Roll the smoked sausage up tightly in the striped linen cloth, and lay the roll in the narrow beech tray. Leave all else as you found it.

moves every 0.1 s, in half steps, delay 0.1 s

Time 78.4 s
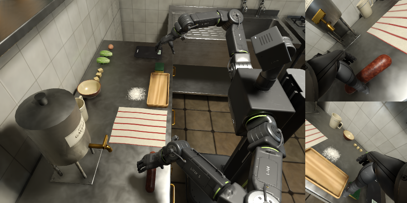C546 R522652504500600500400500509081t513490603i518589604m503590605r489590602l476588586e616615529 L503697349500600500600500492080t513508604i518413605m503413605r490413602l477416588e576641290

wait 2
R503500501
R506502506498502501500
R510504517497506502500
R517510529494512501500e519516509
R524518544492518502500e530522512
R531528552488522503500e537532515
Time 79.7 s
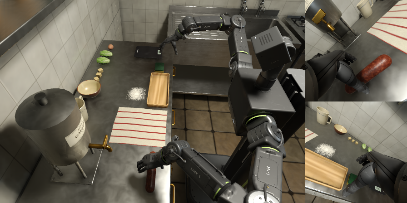C546 R529662517497599485404501529081t513490603i518589604m503590605r489590602l476588586e627629535 L503697349500600500600500492080t513508604i518413605m503413605r490413602l477416588e576641290

R508596482468518498500e502598522
R494596450468510498500e480606521
R479594422470502497500e455604518
R468584391474494495500e433602512
R461572367479486496500e412592505
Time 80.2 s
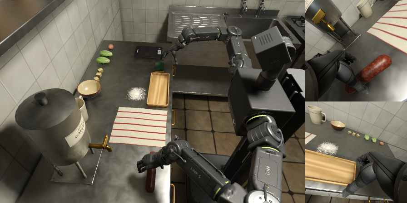C546 R529680511496594465408510537081t513490603i518589604m503590605r489590602l476588586e623648539 L503697349500600500600500492080t513508604i518413605m503413605r490413602l477416588e576641290

R460558349486482496500e396576497
R462544341495478499500e386544488
R468530340504474500500e380506482
R476518349512472500500e383476479
R485512365520472502500e389454473 Le498502501
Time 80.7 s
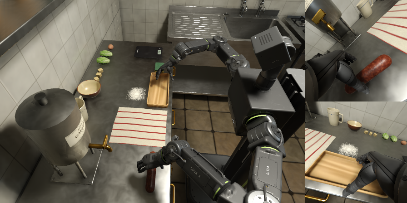C546 R522690485502591459404514526081t513490603i518589604m503590605r489590602l476588586e607658537 L503697349500600500600500492080t513508604i518413605m503413605r490413602l477416588e576641290

R493508386527476503500e400442468
R498506410531480505500e411428464
R504504435535484507500e428422464
R505502458535488507500e441420463
R505500476535490507500e456420465
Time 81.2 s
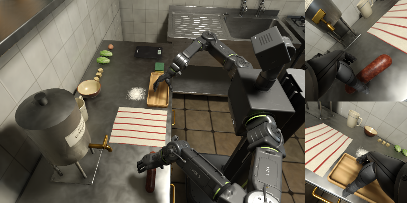C546 R520692463506597477401508512081t513490603i518589604m503590605r489590602l476588586e586644530 L503697348500600500600500492080t513508604i518413605m503413605r490413602l477416588e576641289

R504498491532494507500e466424467
R503496501527496507500e478432471
R501496506523498507500e486444476
R502496508517500506500
hold
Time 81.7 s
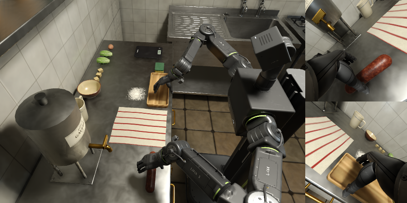C546 R520692462502600495400502509081t513490603i518589604m503590605r489590602l476588586e582633526 L503697348500600500600500492080t513508604i518413605m503413605r490413602l477416588e576641289

hold
R502498503503500501500
hold
hold
hold
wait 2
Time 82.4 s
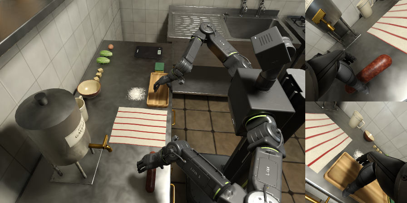C546 R520692463500600500400500509081t513490603i518589604m503590605r489590602l476588586e582631525 L503697348500600500600500492080t513508604i518413605m503413605r490413602l477416588e576641289

hold
R503498501
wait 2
L502516503t500494500i500503500m500504500r500504500l500504502
L502534503t500489500i500509500m500509500r500509500l500508504
L502552503t500487500i500512500m500512500r500512500l500511504
L502556503t500488500i500511500m500512500r500512500l500511502
L504552502t500487500i500512500m500512500r500512500l500511501
L504542502t500487500i500512500m500512500r500512500l500511500
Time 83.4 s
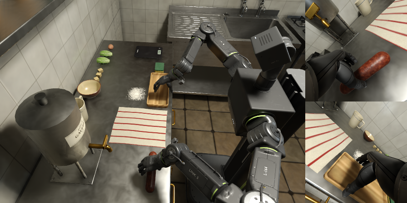C546 R520692463500600500400500509081t513490603i518589604m503590605r489590602l476588586e582631525 L503703349500600500600500492056t513494604i518426605m503425605r490425602l477428592e574643290

L503526501t500490500i500512500m500512500r500512500l500504500
Lt500498500i500499500m500499500r500503500
Lt501493499i500500499m500497500r500501500
Lt501486497i500503499m500499499
Lt501484497i500506499m500502499r500502499l500499500
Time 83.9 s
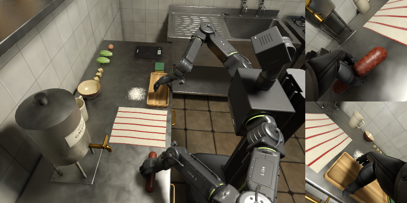C546 R520692463500600500400500509081t513490603i518589604m503590605r489590602l476588586e582631525 L503709349500600500600500492038t513485605i518435605m503434605r490436602l477435592e573645290

Lt501482496i500510499m500506499r500503499l500501500
Lm500506499l500504500
L503500501i499511498
Rt500502501i500498501m500497500r500497500l500498501 L503496501
Rt500508501i500492501m500492500r500492500l500494503 L503474501l501500500
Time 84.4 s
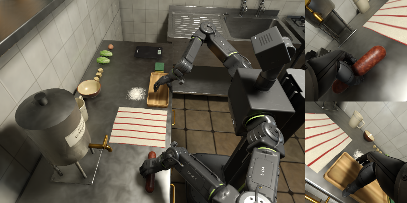C546 R520692463500600500400500509081t513490603i518589604m503590605r489590602l476588586e582631525 L503709349500600500600500492033t513482604i518436605m503436605r489436602l476437592e573645290

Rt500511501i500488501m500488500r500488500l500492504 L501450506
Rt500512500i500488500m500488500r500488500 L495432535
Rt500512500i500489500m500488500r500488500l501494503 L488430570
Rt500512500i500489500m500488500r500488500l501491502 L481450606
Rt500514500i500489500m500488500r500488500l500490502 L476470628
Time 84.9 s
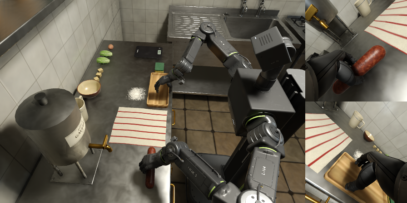C546 R520692463500600500400500509053t513506604i518572606m503572605r490572602l477578591e582631525 L502700355500600500600500492033t513482604i517437605m503436605r489436602l477437592e568640294

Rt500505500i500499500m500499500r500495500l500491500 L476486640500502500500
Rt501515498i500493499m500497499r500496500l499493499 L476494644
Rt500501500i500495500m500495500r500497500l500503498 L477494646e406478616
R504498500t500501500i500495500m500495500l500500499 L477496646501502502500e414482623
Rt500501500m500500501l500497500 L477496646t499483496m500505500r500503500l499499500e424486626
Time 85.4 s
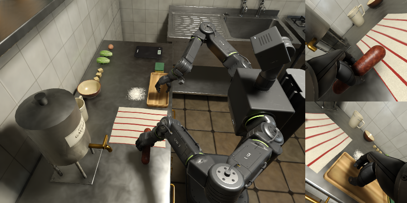C546 R520692463500600500400500509030t513519604i518561605m503563605r490562602l477567592e582630525 L496698381501600500600499491026t514478604i517439605m503438604r489437602l477437592e550635314

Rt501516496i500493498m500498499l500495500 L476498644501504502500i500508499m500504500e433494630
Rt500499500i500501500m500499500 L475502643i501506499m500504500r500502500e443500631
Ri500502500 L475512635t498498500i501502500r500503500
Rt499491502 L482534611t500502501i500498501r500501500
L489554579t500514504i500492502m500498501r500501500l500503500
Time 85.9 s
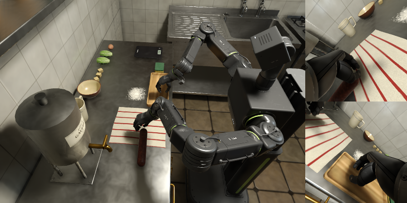C546 R520692463500600500400500509028t513520604i518560605m503561605r490561602l477563592e582631525 L491698408500600500599499490008t512467601i518449603m503444604r489440602l476436592e538635338

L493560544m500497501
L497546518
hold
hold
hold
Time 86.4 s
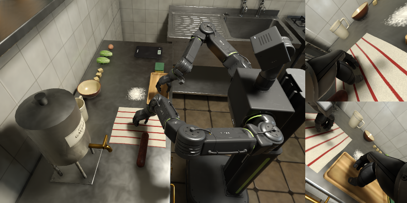C546 R520692463500600500400500509030t513518605i518561605m503561605r490561602l477563592e582631525 L490707416500600500599500490026t512480605i518441605m503441605r489440602l477439592e536640344

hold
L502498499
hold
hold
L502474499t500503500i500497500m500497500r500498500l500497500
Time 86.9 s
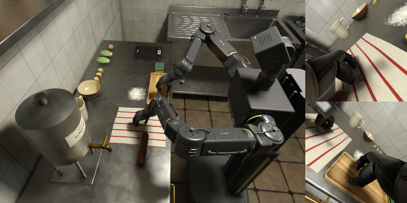C546 R520692463500600500400500509031t513518605i518561605m503561605r490561602l477563592e582631525 L490707416500600500599500489026t512480605i518441605m503441605r489440602l477439592e536641344

L503452494t500509500i500492500m500492500r500492500l500492500
L504438472t500514500i500487500m500487500r500488500l500487500
L506438443t500517500i500484500m500484500r500485501l500485498
L507454410t500518500i500484501m500483500r500483500l500486496e527474419
L507472387t500515499i500485500m500485500l501491496e536482400
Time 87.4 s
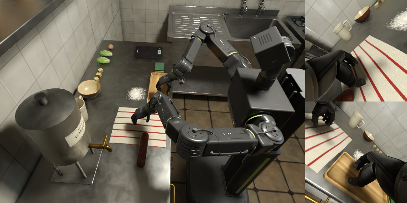C546 R520692463500600500400500509030t513518605i518561605m503561605r490561602l477563592e582631525 L490699412500600500599501489058t512496605i518425605m503425605r489426603l476423591e538636337

L508488372r500490499l500493497e543494391
L510496368e549502390
L510498376r500497500e551506398
L510500387e551508409
L510500406
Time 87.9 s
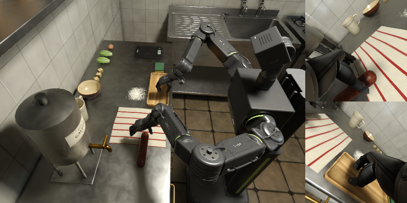C546 R520692463500600500400500509030t513518605i518561605m503561605r490561602l477563592e582631525 L491696388499600500599501489080t512508604i518413605m503413605r489413602l476414587e548635316

L507500426
L505500450
hold
hold
hold
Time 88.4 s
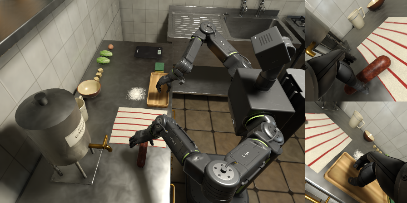C546 R520692463500600500400500509030t513518605i518561605m503561605r490561602l477563592e582631525 L492697377500600500599500489080t512508604i518413605m503413605r489413602l476414587e553637309

hold
L501516502500498500500t500496501i500502501m500503500r500503500
L502534503t500490501i500508501m500508500r500509500l500504502
L502552503500496500500t501487500i500511500m500512500r500512500l500507504
L502558503t500490500i500510500m500512500r500512500l500507503
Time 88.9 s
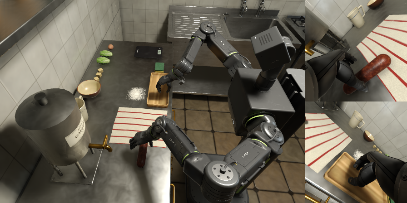C546 R520692463500600500400500509030t513518605i518561605m503561605r490561602l477563592e582631525 L492699377500600500600500490070t512501605i518419606m503419605r489419602l476416588e552638309

L504554502t500491499i500509499m500512500r500512500l501508503
L503544501t500489500i500511500m500512500r500512500l500511502e491516508
L504528500t500487500i500511500m500512500r500512500l500512500
Lt500490500i500511500m500505500r500505500
Lt500503500i500506500m500501500r501500500
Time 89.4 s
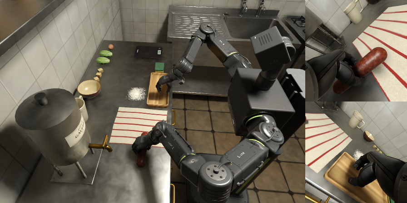C546 R520692463500600500400500509030t513518605i518561605m503561605r490561602l477563592e582631525 L492708377500600500600500491036t512486605i518437606m503437606r489437602l478436592e550642311

Lt500498499i500501499m500502499r500501500l499505499
Lt501490498i500503499m500504499
Lt501482497i500506499m500505499r500502500
Lt501482497i500508499r500503499l500501500
Lt501482496i500510498m500506499l501501500
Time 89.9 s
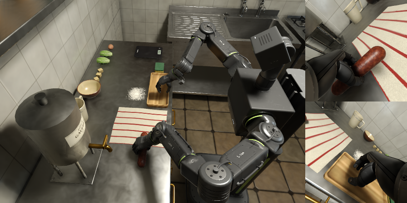C546 R520692463500600500400500509030t513518605i518561605m503561605r490561602l477563592e582631525 L492709377500600500600500491033t513484604i518438605m503438605r489437602l476440592e550642311

L502494499i499511498m500507498
L501470502
L501444509t500483496
L498430543i500510498
L495432582500502500500e467464562
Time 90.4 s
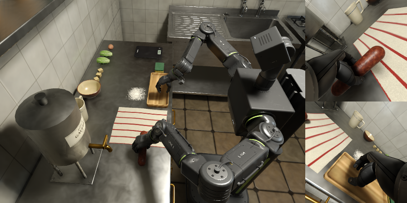C546 R520692463500600500400500509030t513518605i518561605m503561605r490561602l477563592e582631525 L492703378500600500600500491032t513484604i517439605m503439605r489438602l477440592e551640311

L492452621e448470596
L491472642500504500500e440480619
L490490652e441492632
L492504651500504500500e449500634
L494528627
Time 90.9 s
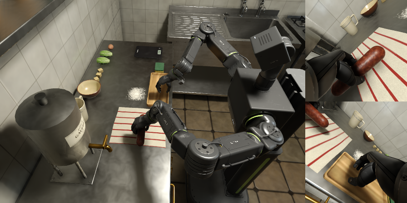C546 R520692463500600500400500509030t513518605i518561605m503561605r490561602l477563592e582631525 L490698404501600500599499490032t513484604i517439605m503439605r489438602l477440592e540635332

L497548597
L499558557t499482496l499501500
R502498496 L502556527
L502538508
L503520501
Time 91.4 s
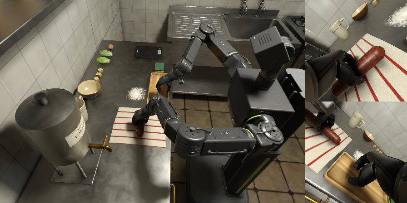C546 R520692463500600500400500509030t513518605i518561605m503561605r490561602l477563592e582631525 L489707416501600500599499489032t513484604i517439605m503439605r489438602l476441592e536640344

hold
hold
hold
hold
Lt498482496m501506499l501502500
hold
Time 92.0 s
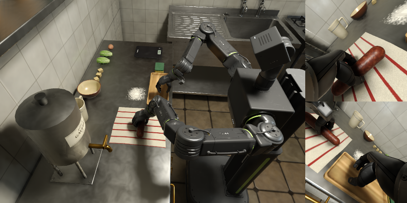C546 R520692463500600500400500509030t513518605i518561605m503561605r490561602l477563592e582631525 L489709417500600500599500489032t513484604i517439605m503440605r489438602l477441592e536642344

R502498496 L502498496
hold
hold
L502496496
hold
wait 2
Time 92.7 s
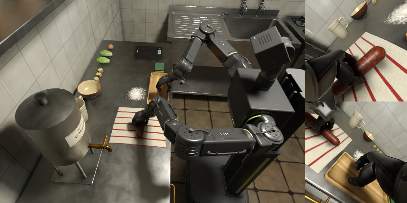C546 R520692463500600500400500509030t513518605i518561605m503561605r490561602l477563592e582631524 L489709416500600500599500489032t512484605i517440605m503440605r489438602l477441592e536642344

L502498499t499486497i500507499m500504499l500501500
Lt500495500i500502500m500502500r500501500
Lt500501500i500499500m500499500r500499500l500499500
Lt500501500i500499500m500499500r500498500l500498500
Lt500501500i500498500m500498500r500497500l500497500
Lt500501500i500498500m500497500r500497500l500497500
Lt500504500i500494500m500494500r500495500l500493500
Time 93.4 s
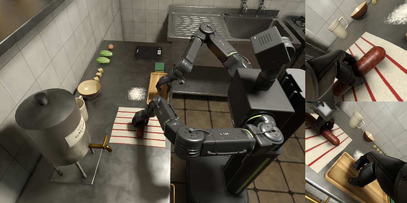C546 R520692463500600500400500509030t513518605i518561605m503561605r490561602l477563592e582631524 L489709416500600500599500489037t513487605i517438606m503438606r489436602l477439592e536642344

Lt500506500i500493500m500493500r500494500l500493500
Lt500504500r500496500
Lt500501500l500496500
R501498495 L503496498l500497500
R500502481 L503472498
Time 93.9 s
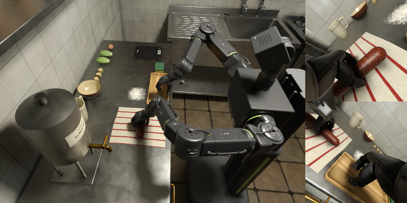C546 R520692463500600500400500509030t513518605i518561605m503561605r490561602l477563592e582631524 L489709416500600500599500489049t512492605i518430606m503430606r489430602l477430592e536642344

R498508462 L506448494
R498514441501498502500 L522432478e513458471
R495518424 L542432457
R495522412 L568454430500498500500
R495524405 L586478410
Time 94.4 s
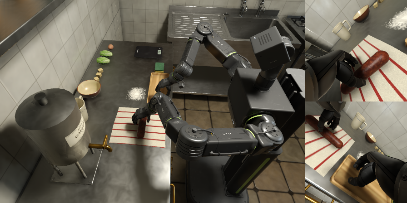C546 R520694456500600500400500509030t513518605i518561605m503561605r490561602l477563592e575629520 L491700414500600500599500489049t512491605i518430606m503430606r489430602l477428592e537637341

R497522409 L597498401500496500500
R498520418 L599508400e545492399
R498516434 L590508409e546480417
R497512448 L578508424499498498500e544476432
R499508466 L554506450499498498500e530482457
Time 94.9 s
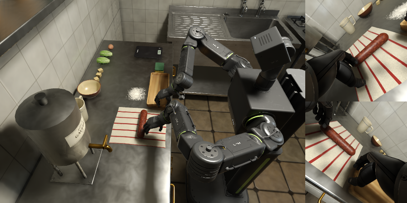C546 R518698438500600501400500508030t513518605i518561605m503561605r490561602l477563592e561629505 L509699395499600501600501491049t512491605i518430606m503430606r489430602l477428592e547632320

L532504472
hold
hold
hold
hold
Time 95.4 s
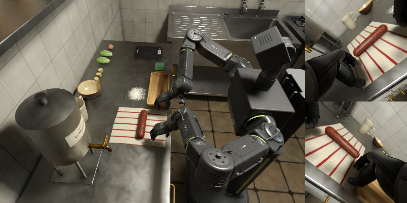C546 R518699435500600500400500508030t513518605i518561605m503561605r490561602l477563592e559630503 L514699390500600500600500491049t512491605i518430606m503430606r489430602l477428592e549631317

hold
hold
L501500502
R502500503 L502500503
hold
hold
R503498501
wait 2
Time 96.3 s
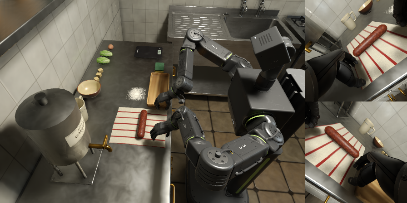C546 R518699435500600500400499508030t513518605i518561605m503561605r490561602l477563592e560630503 L514699391500600500600500491049t512491605i518430606m503430606r489430602l477428592e549631317

R502510499 L502510499t500495500i500505500m500506500r500505500l500505500
R503522501 L502522499t500491500i500509500
R503532501e491512493 L500532500t500496500i500504500m500506500r500505500l500504500
R503536501499500498500 L501536502t500496500i500505500m500505500r500505500l500504500
R500536500 L501536502t500498499i500503499m500502499l500504500
R503536501 L503534501t501491498i500506499m500502499
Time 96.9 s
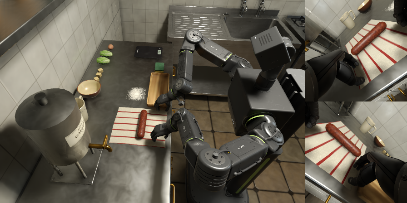C546 R518704435500600500400500508030t513518605i518561605m503561605r490561602l477563592e558632502 L514704391500600500600500491034t513485605i517438606m503438606r489437602l477435592e547635318

R503532501 L503530501t500498500i500502500
R503528501 L502526499t500494499i500504500m500503500
R501524502 L502524499t500502500i500498500m500500501
R503520501 L502522499t500502500e494508506
R503514501 Lm500499500
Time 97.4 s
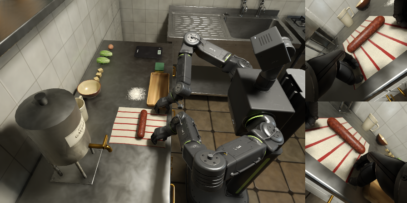C546 R518710435500600500400500508030t513518605i518561605m503561605r490561602l477563592e557636502 L514710391500600500600500491026t513479604i517441605m503440605r489439602l477437592e546638318

hold
L503506501
Lt500502501
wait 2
Rt500505500i500496500m500495500r500495500l500495500 Lt500497500i500504500m500504500r500504500l500504500
Lt500496500
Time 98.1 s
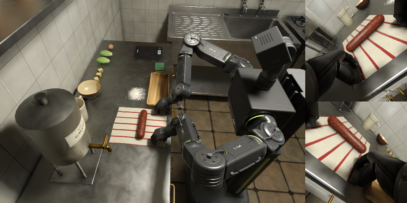C546 R518711435500600500400500508030t512518604i518561605m503561605r490561602l477563592e557636502 L514711391500600500600500491028t513480604i517440605m503440605r489439602l477437592e546637319

Rt500505500i500496500r500495500l500495500 Li500504500m500504500r500504500l500504500
R500506500t500505500i500496500m500495500r500495500l500495500 Lt500496500i500504500m500504500r500504500l500505500
Rt500505500i500496500r500495500l500495500 Lt500496500i500504500m500504500r500504500l500505500
Ri500496500m500495500r500495500l500495500 Li500504500m500504500r500504500l500505500
Rt501505500i500496500m500495500r500494500l500495500 Lt500496500i500504500m500504500r500504500l500505500
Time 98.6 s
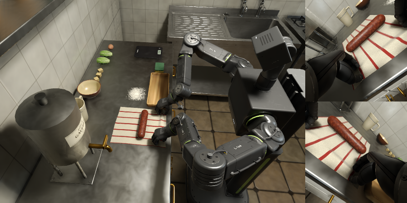C546 R518711435500600500400500508018t512523605i518554605m503553605r490553602l477554592e557636501 L514711391500600500600500491018t512476604i517446605m503446605r489446602l477445592e546637319

Rt501506500i500496500m500495500r500494500l500495500 Li500504500m500505500r500504500l500505500
Rt501506500i500496500m500495500r500494500l500494500 Lt500496500i500504500m500505500r500504500l500505500
Rt501507499i500496500m500495500r500494500l500494500 Lt501496500i500505500m500505500r500505500l500505500
Rt500508499i500495500m500495500r500494500l500494500 Lt501495500i500505500m500505500r500505500l500505500
Rt500507499i500495500m500495500r500494500l500494500 Lt501495500i500505500m500505500r500505500l500505500
